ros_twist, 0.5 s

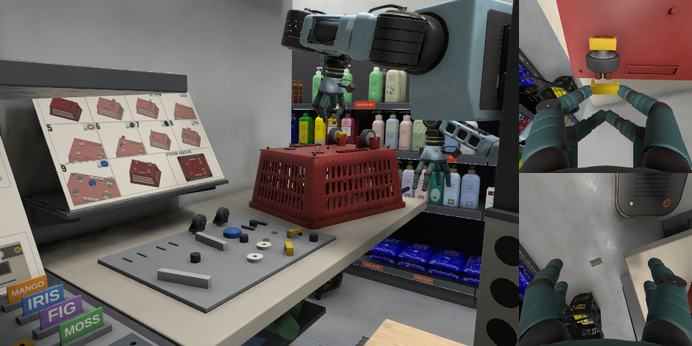R 334 -303 46, 0 0 -100, 0 100 0, 112, tips 19 -66 131, 19 66 131, -19 66 131, -19 -66 131. L 546 -13 272, 23 -1 -97, -6 100 -2, 30, tips 19 22 130, 19 -24 131, -19 -5 125, -19 5 125. Base. Camera -444 859 303, 84 -52 -17, -52 -85 0

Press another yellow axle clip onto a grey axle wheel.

right_twist: {linear: {x: 0.000, y: 0.001, z: 0.000}, angular: {x: 0.00, y: 0.00, z: 0.00}}
right_gripper: {position: 0.112}
right_thumb: {thumb_x: 0.000, thumb_y: 0.000, thumb_z: 0.000}
right_index: {index_x: 0.000, index_y: 0.000, index_z: 0.000}
right_middle: {middle_x: 0.000, middle_y: 0.000, middle_z: 0.000}
right_ring: {ring_x: 0.000, ring_y: 0.000, ring_z: 0.000}
left_twist: {linear: {x: 0.004, y: -0.004, z: -0.003}, angular: {x: 0.00, y: 0.00, z: 0.00}}
left_gripper: {position: 0.015}
left_thumb: {thumb_x: 0.000, thumb_y: 0.000, thumb_z: 0.000}
left_index: {index_x: 0.000, index_y: 0.000, index_z: 0.000}
left_middle: {middle_x: 0.000, middle_y: 0.000, middle_z: 0.000}
left_ring: {ring_x: 0.000, ring_y: 0.000, ring_z: 0.000}
cmd_vel: {linear: {x: 0.000, y: 0.000}, angular: {z: 0.000}}
